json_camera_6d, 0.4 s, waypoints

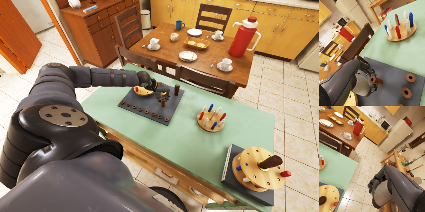R 515 63 289, 0 61 79, 63 -62 48, 0, tips 21 44 80, 18 48 125, 6 44 75, -10 40 66, -23 39 60. L 21 -35 791, 0 61 79, -85 41 -32, 15, tips 15 -30 124, 24 -60 125, 6 -61 125, -9 -40 61, -21 -39 55. Base. Head 39 52. Camera 673, 0 -61 -79
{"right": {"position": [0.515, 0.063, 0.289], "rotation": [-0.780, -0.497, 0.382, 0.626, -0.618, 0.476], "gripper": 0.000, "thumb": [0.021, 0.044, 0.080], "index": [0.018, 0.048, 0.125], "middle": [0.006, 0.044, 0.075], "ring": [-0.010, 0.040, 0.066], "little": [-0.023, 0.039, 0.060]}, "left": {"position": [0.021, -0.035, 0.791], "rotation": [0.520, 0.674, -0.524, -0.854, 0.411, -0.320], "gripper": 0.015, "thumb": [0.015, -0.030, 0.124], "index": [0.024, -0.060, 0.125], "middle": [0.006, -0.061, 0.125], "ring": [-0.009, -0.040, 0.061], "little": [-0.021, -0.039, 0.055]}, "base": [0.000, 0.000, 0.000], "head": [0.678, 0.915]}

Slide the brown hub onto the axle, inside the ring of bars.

{"right": {"position": [0.515, 0.063, 0.289], "rotation": [-0.780, -0.497, 0.382, 0.626, -0.618, 0.476], "gripper": 0.000, "thumb": [0.021, 0.044, 0.080], "index": [0.017, 0.048, 0.124], "middle": [0.006, 0.043, 0.075], "ring": [-0.010, 0.041, 0.067], "little": [-0.022, 0.038, 0.060]}, "left": {"position": [0.058, -0.048, 0.753], "rotation": [0.483, 0.692, -0.537, -0.876, 0.382, -0.296], "gripper": 0.001, "thumb": [0.017, -0.045, 0.120], "index": [0.022, -0.053, 0.123], "middle": [0.006, -0.054, 0.122], "ring": [-0.010, -0.041, 0.058], "little": [-0.021, -0.039, 0.053]}, "base": [0.000, 0.000, 0.000], "head": [0.677, 0.915]}
